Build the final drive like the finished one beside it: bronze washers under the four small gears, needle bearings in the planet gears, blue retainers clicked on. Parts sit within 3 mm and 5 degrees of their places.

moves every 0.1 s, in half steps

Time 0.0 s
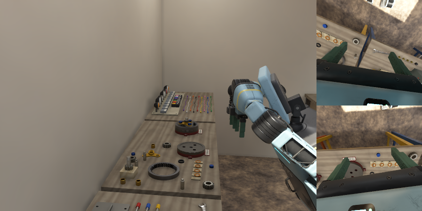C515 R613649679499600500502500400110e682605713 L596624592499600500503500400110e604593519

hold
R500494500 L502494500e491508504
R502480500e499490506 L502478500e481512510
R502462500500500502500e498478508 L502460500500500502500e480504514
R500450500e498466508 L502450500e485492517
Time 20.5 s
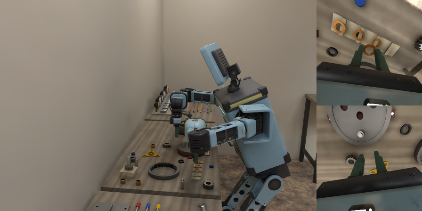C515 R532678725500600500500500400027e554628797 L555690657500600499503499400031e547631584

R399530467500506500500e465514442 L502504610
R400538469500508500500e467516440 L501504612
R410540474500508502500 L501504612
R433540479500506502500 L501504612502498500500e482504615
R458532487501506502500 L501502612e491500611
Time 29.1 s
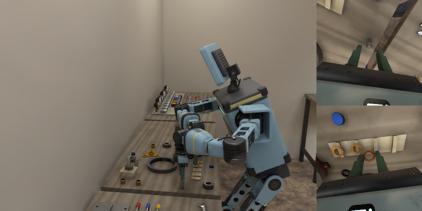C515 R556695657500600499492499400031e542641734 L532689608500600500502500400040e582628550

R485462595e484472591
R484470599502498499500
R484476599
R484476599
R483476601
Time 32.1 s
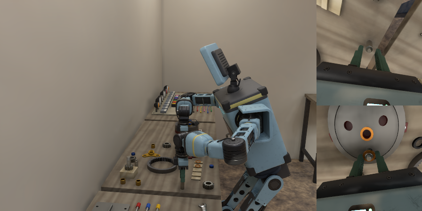C515 R544692728500600500495500400031e560637804 L532693608500600500502500400032e582630550

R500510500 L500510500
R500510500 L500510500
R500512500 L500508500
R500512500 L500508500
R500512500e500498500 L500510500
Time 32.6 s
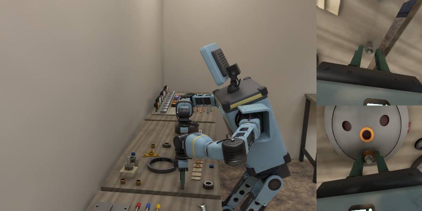C515 R544695728500600500495500400031e561639804 L532696608500600500502500400032e582631550

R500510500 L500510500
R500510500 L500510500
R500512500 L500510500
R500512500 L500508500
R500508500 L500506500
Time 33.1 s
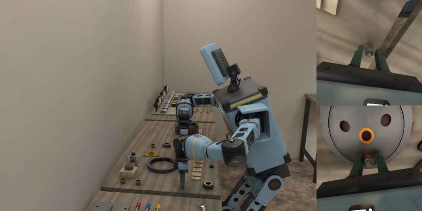C515 R544698728500600500495500400031e561639804 L532698608500600500502500400032e582631550

hold
hold
L500500500
hold
R500502500500500500514 L500500500500500500468
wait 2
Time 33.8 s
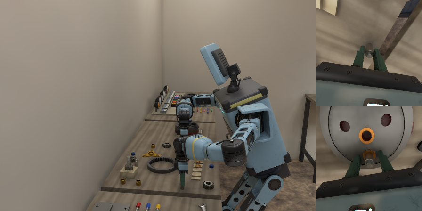C515 R544698728500600500495500400045e561639804 L532699608500600500502500400019e582632550

hold
hold
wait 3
R498490500500496498500 L500490502
R496470499500488498500 L502470509500498500500
R479450495500480500500 L505454530500496500500
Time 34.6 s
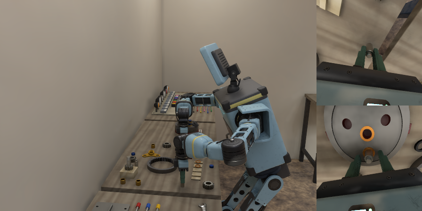C515 R543695728500600500499500400045e560638804 L533696609500600500503500400019e581631550

R453438490500476500500 L512452561500496500500
R427440486500474500500 L516458586500496500500e445486532
R412454482500472500500 L519470597500496500500e434488543
R404470480500470500500 L521478600500496500500e429494553
R401480482500472500500 L521480600500494500500e427496562
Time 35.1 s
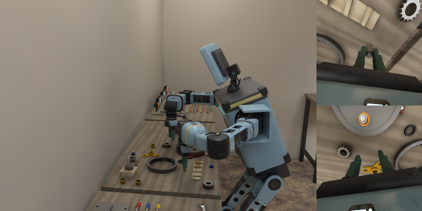C515 R522681724501600500526500404045e553631796 L538685634500600500507500400019e567628560

R413492485500474502500 L522482602e427496571
R437506489500476502500 L522484602500496498500e429496577
R463512493500484502500 L522484602500494498500e434496583
R484508498 L520484602502494500500e441494588
L520482602502496500500
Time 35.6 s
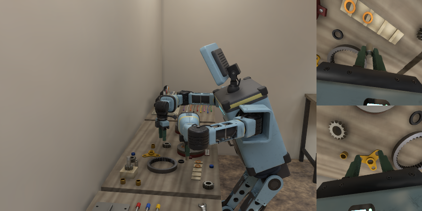C515 R509682722500600500540500408045e549630788 L544681661500600500512500401019e548627582

L522482602500496500500
L522482602500496500500
L521484600500496500500
L521484600502496500500
R500500498 L520482602502494500500e483486603
